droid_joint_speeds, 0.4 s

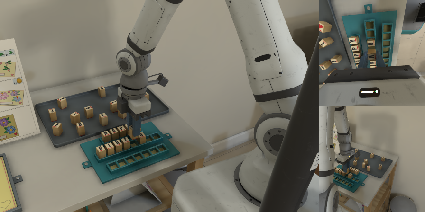R joints -30 25 129 0 26 114, 405 199 77, 0 0 -100, -100 -10 0, 23. Torso joints 482. Base. Camera -284 480 670, 73 -38 -57, -43 -90 5

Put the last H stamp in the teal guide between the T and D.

[-0.01, 0.08, 0.01, -0.02, -0.10, 0.03, 0.87, 0.000, 0.000, 0.000, 0.000]
